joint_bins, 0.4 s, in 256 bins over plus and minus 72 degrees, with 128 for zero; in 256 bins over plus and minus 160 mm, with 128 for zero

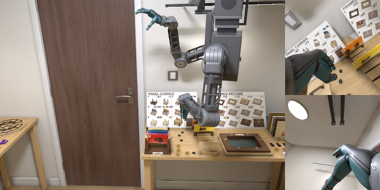R joints 61 7 -34 119 19 -56 50, 503 92 879, 53 77 -34, 48 6 88, 96, tips 15 -12 123, 21 106 124, 4 106 125, -13 107 122. L joints -3 20 -56 110 20 -56 -20, 245 -66 164, 1 0 -100, -26 97 0, 13, tips 15 -33 124, 21 -61 125, 4 -61 126, -13 -61 122. Torso joints 700. Base. Camera -78 1636 992, 34 -87 -35, -94 -35 -3

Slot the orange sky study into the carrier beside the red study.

128 128 128 128 128 128 128 255 128 128 128 128 128 128 128 128 128 128 128 128 121 109 117 118 104 127 139 34 128 128 128 128 128 128 128 128 128 128 128 128 128 128 128 128
